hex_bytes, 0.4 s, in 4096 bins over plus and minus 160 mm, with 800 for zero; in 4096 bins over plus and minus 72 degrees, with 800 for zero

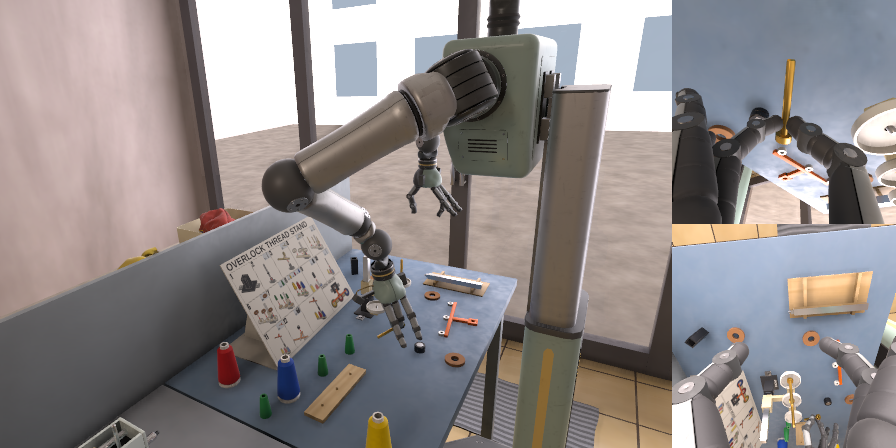R 283 454 1401, 0 100 0, 85 0 -52, 69, tips 0 -44 145, 23 103 129, 0 43 147, -23 100 132. L 128 629 995, 21 98 3, -32 4 95, 2, tips 0 11 144, 23 -84 143, 0 -8 147, -23 -78 145. Base. Camera 701, -2 33 94, 100 5 0

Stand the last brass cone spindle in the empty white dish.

8008008008008008007398008008008008008008008008008008008007FC8017448266E9676FFF800800800800800800800800800800800800800800800
